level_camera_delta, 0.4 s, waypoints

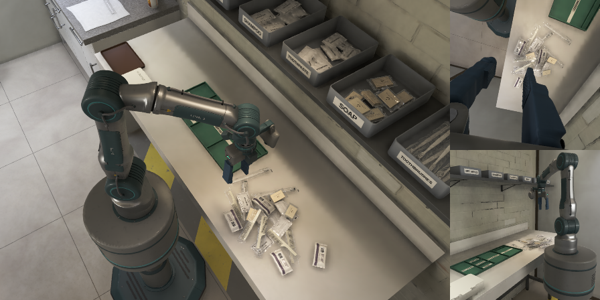R 62 1063 679, 0 100 0, 83 -1 56, 52. Base. Camera 1422, 0 81 58, 100 0 0

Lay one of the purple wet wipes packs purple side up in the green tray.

R500596500 B500500500
